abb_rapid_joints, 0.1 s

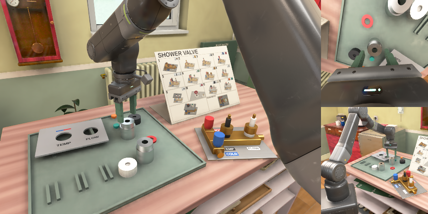R joints -44 51 66 0 62 161, 541 372 95, 0 0 -100, -89 45 0, 59. Torso joints 491. Base. Camera -36 252 418, 89 1 -45, 3 -100 3
MoveAbsJ [-44.0,51.5,66.0,-0.2,62.2,160.9], vmax, fine, tool0;
g_MoveTo 58.9;
Set_torso [490.6];
Set_base [0.0,0.0,0.0];

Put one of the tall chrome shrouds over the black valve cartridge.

MoveAbsJ [-44.0,52.3,66.2,-0.2,61.3,160.9], vmax, fine, tool0;
